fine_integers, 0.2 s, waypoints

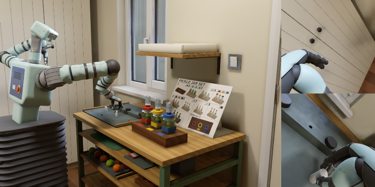R 539 -131 46, 0 -1 -100, 97 -26 0, 12, tips 13 27 104, 20 52 105, 5 51 105. L 305 469 346, 0 -1 -100, -41 -91 1, 81, tips 13 10 103, 18 -89 104, 3 -90 105. Base. Camera -505 -1668 525, 62 76 -19, 77 -63 -1
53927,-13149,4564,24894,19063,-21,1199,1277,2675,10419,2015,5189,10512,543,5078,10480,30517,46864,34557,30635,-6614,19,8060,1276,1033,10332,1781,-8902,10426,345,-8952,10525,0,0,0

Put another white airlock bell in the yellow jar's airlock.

53965,-13142,5019,24896,19064,-21,0,1285,3191,10310,1973,4860,10416,534,4880,10399,30532,46867,34550,30643,-6615,19,8060,1274,1032,10332,1780,-8902,10426,344,-8952,10525,-1,-4,-5
